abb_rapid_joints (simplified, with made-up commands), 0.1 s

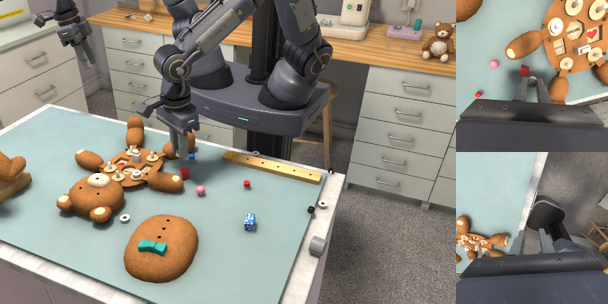R joints 10 13 -13 95 -7 77 40, 381 -357 185, -12 22 -97, -87 -50 0, 28. L joints -23 44 -4 89 -19 56 15, 497 59 82, -1 0 -100, -30 -96 0, 19. Torso joints 523. Base. Camera 1127 583 625, -71 -43 -56, -52 85 0
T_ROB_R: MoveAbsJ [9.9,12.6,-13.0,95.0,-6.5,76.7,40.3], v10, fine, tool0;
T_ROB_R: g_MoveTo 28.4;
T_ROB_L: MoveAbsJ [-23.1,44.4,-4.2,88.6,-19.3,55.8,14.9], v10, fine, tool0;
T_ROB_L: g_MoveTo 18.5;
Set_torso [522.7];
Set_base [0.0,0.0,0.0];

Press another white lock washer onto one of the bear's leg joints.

T_ROB_L: MoveAbsJ [-28.2,49.6,-2.6,82.1,-19.0,58.8,17.1], v400, fine, tool0;
T_ROB_L: g_MoveTo 0.3;
Set_base [0.0,-0.1,0.0];
